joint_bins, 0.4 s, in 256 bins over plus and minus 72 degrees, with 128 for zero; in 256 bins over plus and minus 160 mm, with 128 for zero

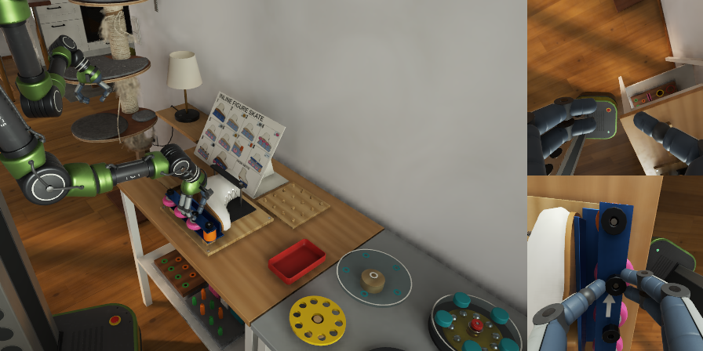R joints -23 6 78 10 -48 164, 508 -29 106, -5 -3 -100, -82 -56 6, 19, tips 0 -19 146, 12 15 147, -12 17 147. L joints 82 2 106 41 -101 104, 204 601 249, 0 0 -100, 100 -7 0, 38, tips 0 28 129, 12 -27 131, -12 -27 130. Torso joints 837. Base. Camera 406 -1079 960, 25 79 -56, 96 -28 3

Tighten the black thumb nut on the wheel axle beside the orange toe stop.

135 137 117 166 92 38 53 128 124 128 128 132 128 128 132 128 128 128 128 128 128 128 78 128 128 128 128 128 128 128 128 128 128 128 128 128
